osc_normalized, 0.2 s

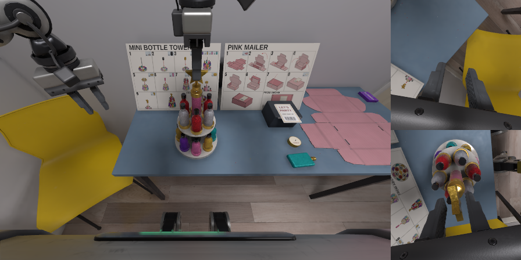R 430 -4 320, 0 0 -100, -100 0 0, 30. L 400 287 227, 0 0 -100, -46 89 0, 32. Base. Head 0 53. Camera 115 0 489, 61 0 -80, 0 -100 0

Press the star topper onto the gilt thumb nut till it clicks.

[-0.008, -0.030, 0.164, 0.000, 0.000, 0.000, 0.46, 0.000, 0.000, 0.000, 0.000, 0.000, 0.000, 0.42, 0.000, 0.000, 0.000, 0.000, 0.000]
